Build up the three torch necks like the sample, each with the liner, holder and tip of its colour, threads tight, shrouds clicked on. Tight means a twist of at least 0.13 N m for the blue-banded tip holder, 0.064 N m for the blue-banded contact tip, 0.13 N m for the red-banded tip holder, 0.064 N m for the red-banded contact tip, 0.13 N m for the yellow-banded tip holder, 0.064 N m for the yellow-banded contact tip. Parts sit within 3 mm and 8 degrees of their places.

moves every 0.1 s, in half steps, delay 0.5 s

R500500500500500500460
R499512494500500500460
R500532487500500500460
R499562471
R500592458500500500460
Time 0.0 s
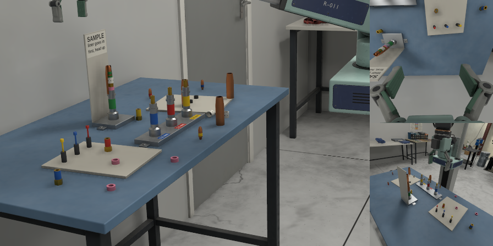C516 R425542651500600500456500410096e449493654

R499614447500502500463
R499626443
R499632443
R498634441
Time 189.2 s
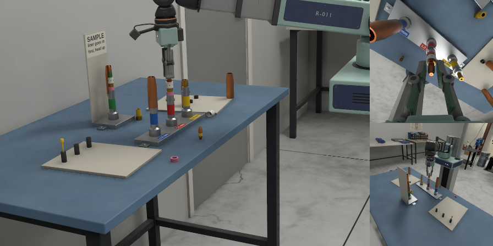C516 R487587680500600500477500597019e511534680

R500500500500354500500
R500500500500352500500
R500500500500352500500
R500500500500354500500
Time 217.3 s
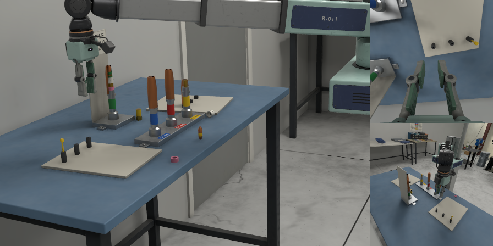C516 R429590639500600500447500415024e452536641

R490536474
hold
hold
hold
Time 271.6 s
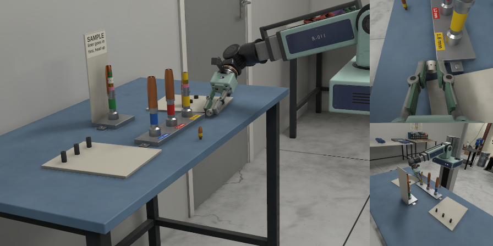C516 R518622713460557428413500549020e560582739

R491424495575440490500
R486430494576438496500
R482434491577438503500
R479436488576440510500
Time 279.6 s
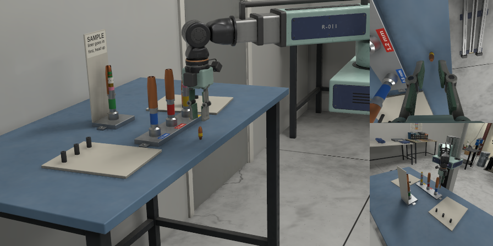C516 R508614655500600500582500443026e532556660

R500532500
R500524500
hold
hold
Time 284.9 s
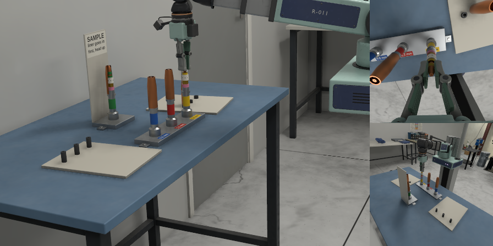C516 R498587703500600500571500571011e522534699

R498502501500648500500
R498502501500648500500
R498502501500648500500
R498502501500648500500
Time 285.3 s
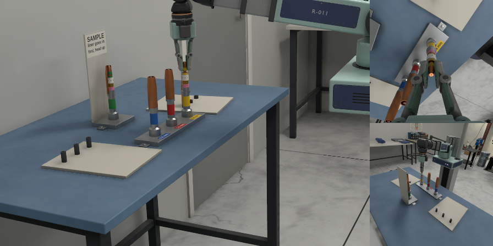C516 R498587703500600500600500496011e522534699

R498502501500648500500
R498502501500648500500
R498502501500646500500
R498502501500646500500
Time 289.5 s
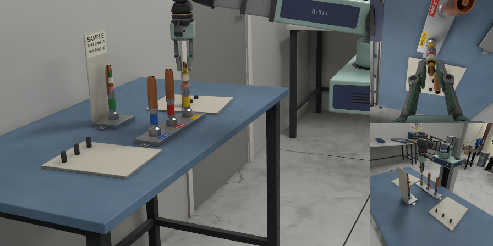C516 R498587703500600500401500487019e523534699

R500500500500352500500
R500500500502354499500
R500500500502354499500
R500500500500354500500
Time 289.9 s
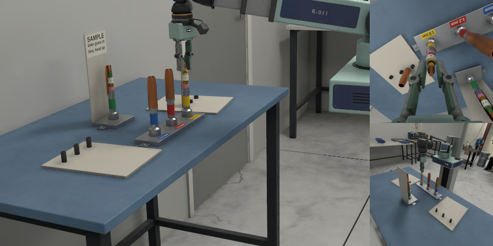C516 R498587703500600500443500418019e523534699

R500500500500354500500
R500500500500354500500
R500500500500352500500
R500500500500352500500
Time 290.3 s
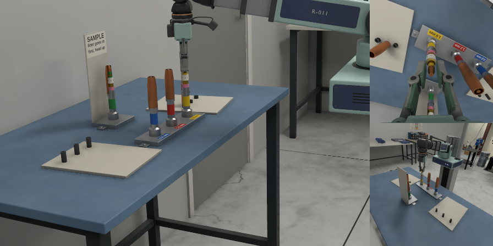C516 R498587703500600500532500405019e523534699

R500500500500352500500
R500500500500354500500
R500500500500354500500
R500500500500354500500
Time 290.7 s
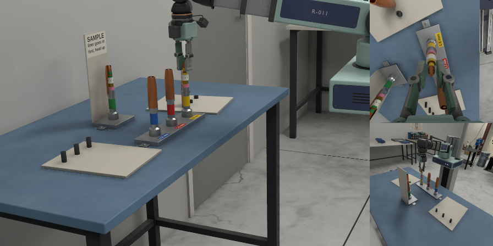C516 R498587703500600500587500450019e523534699

R500500500500354500500
R500500500500378500500
R500500500500422500500
R500500500500462500500
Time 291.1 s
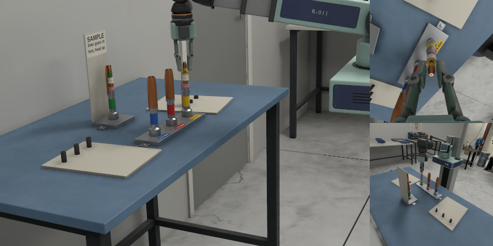C516 R498587703500600500592500540019e522534699

hold
R500500500500496500481
hold
hold
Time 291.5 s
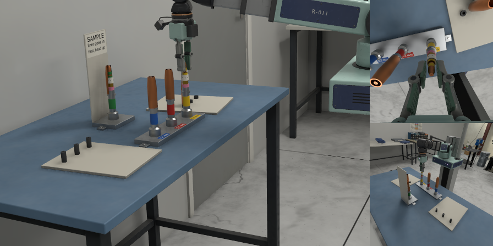C516 R498587703500600500548500588019e522534699

hold
R500500500500526500500
R500500500500570500500
R500500500500610500500
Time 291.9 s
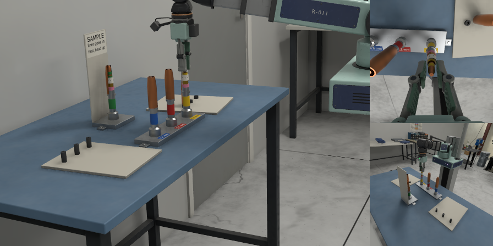C516 R498587703500600500538500592011e522534699

R500500500500634500500
R500500500500642500500
R500500500500646500500
R500500500500646500500
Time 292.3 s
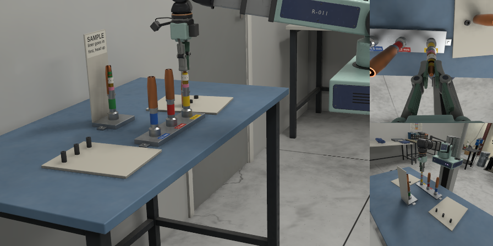C516 R498587703500600500551500586011e522534699

R500500500500646500500
R500500500500646500500
R500500500500648500500
R498500501500648500500
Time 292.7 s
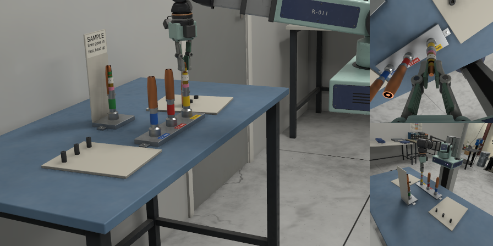C516 R498587703500600500596500527011e523534699

R498500501500646500500
R498500501500646500500
R498500501500646500500
R498500501500648500500
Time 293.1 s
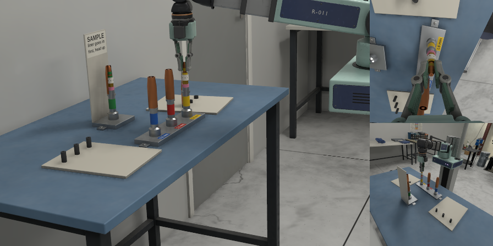C516 R498587703500600500590500456011e523534699

R498500501500648500500
R498500501500646500500
R498500501500646500500
R498498501500646500500
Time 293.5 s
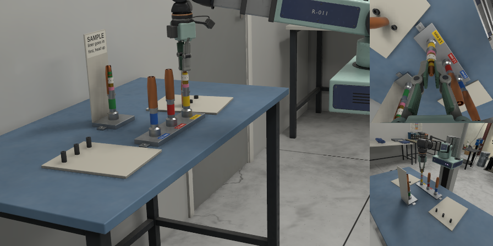C516 R498587703500600500528500404011e523534699

R498498501500648500500
R498498501500648500500
R498498501500648500500
R498498501500646500500
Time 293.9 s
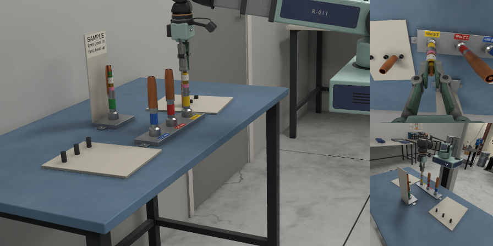C516 R498587703500600500448500415011e522534699

R498498501500646500500
R498498501500646500500
R500498500500646500500
R500498500500648500500
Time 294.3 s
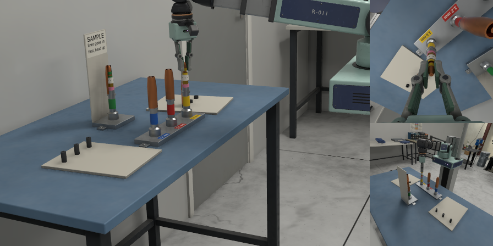C516 R498587703500600500402500481011e522534699

R500498500500648500500
R500498500500622500500
R500498500500578500500
hold
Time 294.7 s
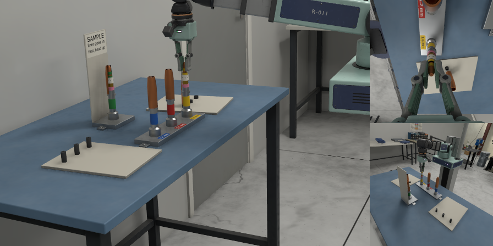C516 R498587703500600500426500567011e522535699

hold
hold
hold
R500498500500500500510
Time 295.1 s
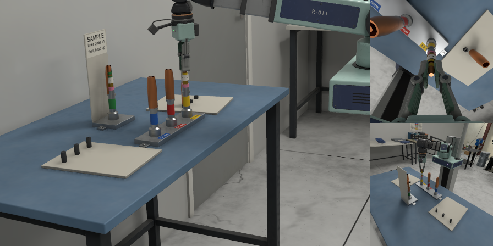C516 R498587703500600500487500599011e523535699

R500498500500500500508
hold
hold
R500500500500492500500
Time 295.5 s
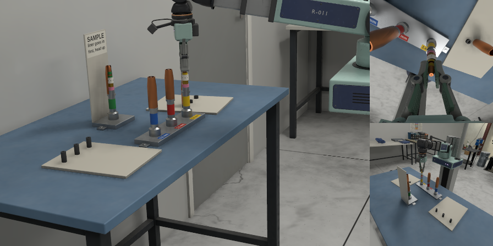C516 R498587703500600500493500600011e523535699

R500500500500454500500
R500500500500410500500
R500500500500376500500
R500500500500360500500
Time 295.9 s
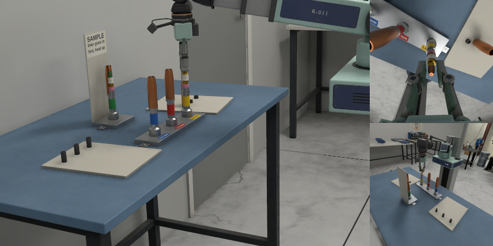C516 R498587703500600500493500600019e523534699

R500500500500356500500
R500500500500354500500
R500500500500354500500
R500500500500354500500
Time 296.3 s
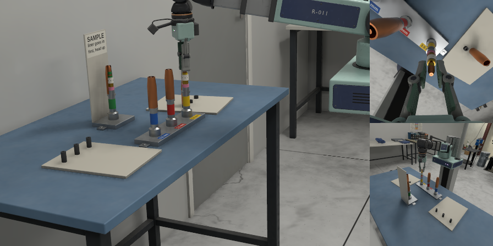C516 R498587703500600500455500589019e523534699

R500500500500354500500
R500500500500352500500
R500500500500352500500
R500500500500352500500
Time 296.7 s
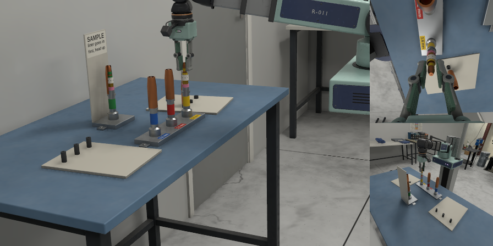C516 R498587703500600500404500528019e523534699

R500500500500354500500
R500500500500354500500
R500500500500354500500
R500500500500354500500
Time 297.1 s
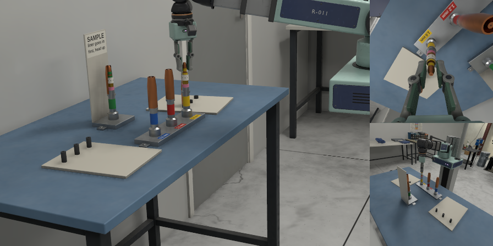C516 R498587703500600500420500439019e523534699

R500500500500354500500
R500500500500352500500
R500500500500352500500
R500500500500352500500
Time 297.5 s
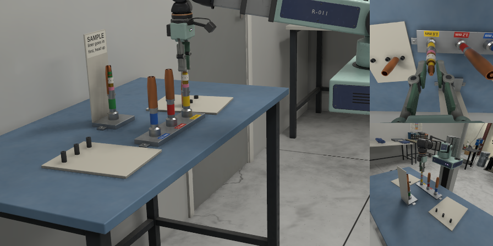C516 R498587703500600500481500402019e523534699

R500500500500354500500
R500500500500354500500
R500500500500354500500
R500500500500354500500
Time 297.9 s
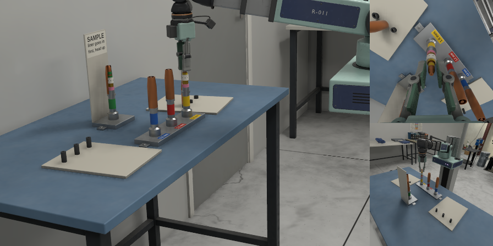C516 R498587703500600500559500420019e522534699

R500500500500354500500
R500500500500352500500
R500500500500352500500
R500500500500360500500
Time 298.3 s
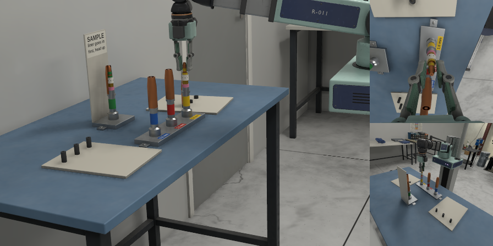C516 R498587703500600500600500500019e522534699

R500500500500400500500
R500500500500444500500
hold
R500500500500494500481
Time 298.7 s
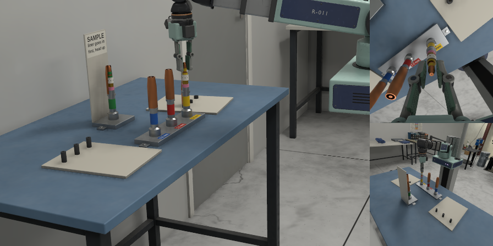C516 R498587703500600500567500574019e522534699

hold
hold
hold
R500500500500508500500
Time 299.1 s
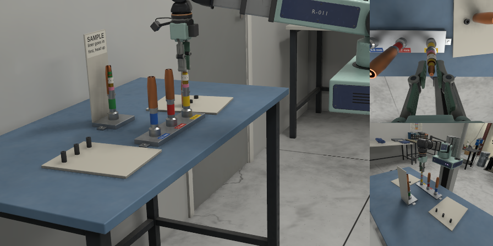C516 R498587703500600500539500592019e522534699

R500500500500546500500
R500500500500590500500
R500500500501624502500
R500500500501638502500
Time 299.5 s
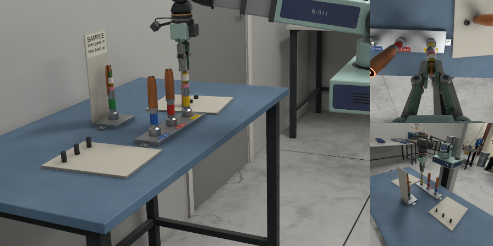C516 R498587703500600500539500592011e522534699

R500500500500644500500
R500500500500646500500
R500500500500648500500
R500500500500648500500
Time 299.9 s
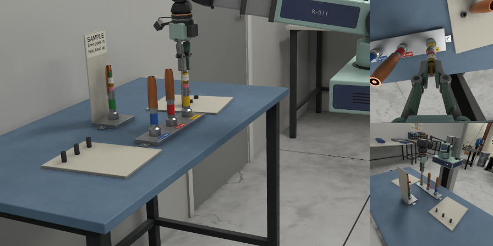C516 R498587703500600500578500563011e522534699

R500500500500646500500
R500500500500646500500
R500500500500646500500
R498500501500646500500
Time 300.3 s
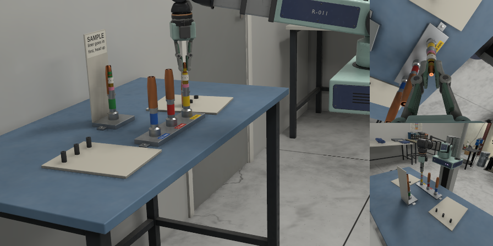C516 R498587703500600500600500496011e522534699

R498500501500648500500
R498498501500648500500
R498498501501648502500
R498498501500646500500
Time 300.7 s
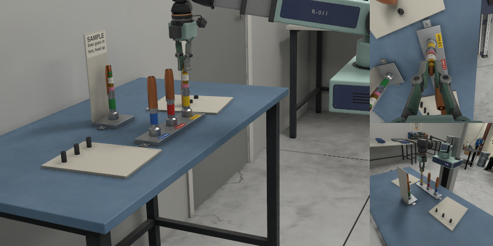C516 R498587703500600500564500424011e522534699

R498498501500646500500
R498498501500646500500
R498498501502648499500
R498498501502648499500
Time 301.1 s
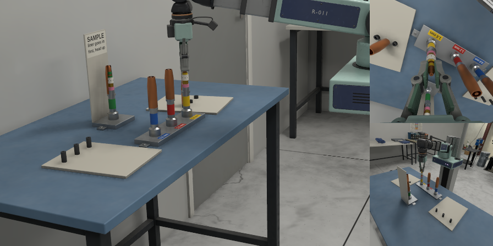C516 R498587703500600500487500401011e523534699

R498498501500648500500
R498498501501646502500
R498498501501646502500
R498498501500646500500
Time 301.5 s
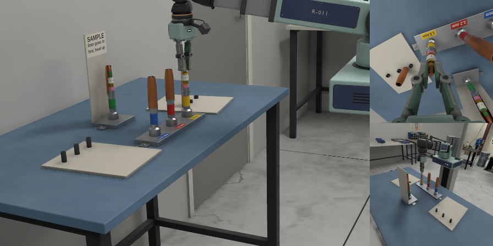C516 R498587703500600500412500452011e522535699

R498498501500646500500
R498498501500646500500
R500498500500648500500
R500498500500640500500
